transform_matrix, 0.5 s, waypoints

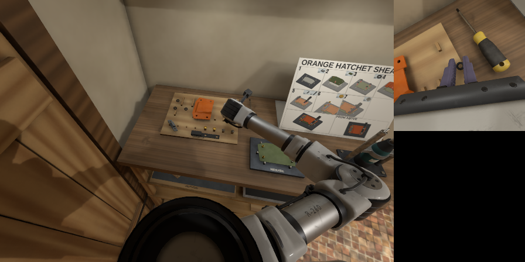R 780 -241 44, 58 -36 -74, -52 -85 1, 16. Base. Camera 245 -6 641, 61 -5 -79, -9 -100 0
matrix: 0.631 -0.521 0.575 0.780 -0.379 -0.854 -0.356 -0.241 0.677 0.007 -0.736 0.044; gripper: 0.016
base: 0.000 0.000 0.000

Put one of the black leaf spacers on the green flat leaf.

matrix: 0.545 -0.672 0.501 0.695 -0.493 -0.741 -0.456 -0.322 0.678 0.001 -0.735 0.080; gripper: 0.000
